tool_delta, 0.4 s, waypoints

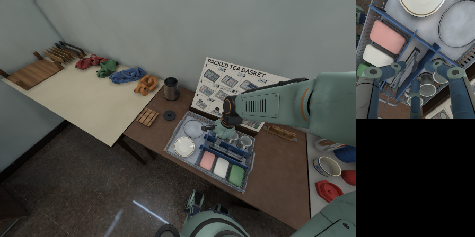R 199 561 235, 0 100 -4, 41 3 91, 39, tips 0 -29 147, 23 14 146, -23 13 146. Base. Head 28 58. Camera 698, 0 85 53, 100 0 0

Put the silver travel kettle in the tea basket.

R512546440498501528572t500465500i532518500m468519500
